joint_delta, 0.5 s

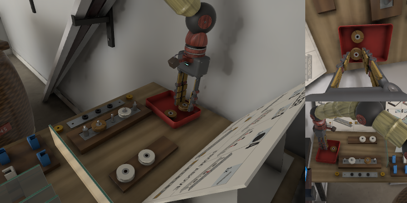R joints -29 48 24 58 0 51 -32, 682 360 46, 0 -1 -100, -88 48 0, 41. Torso joints 262. Camera 790 -201 418, -32 76 -56, 91 42 5

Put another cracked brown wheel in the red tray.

R500514504495500486499510
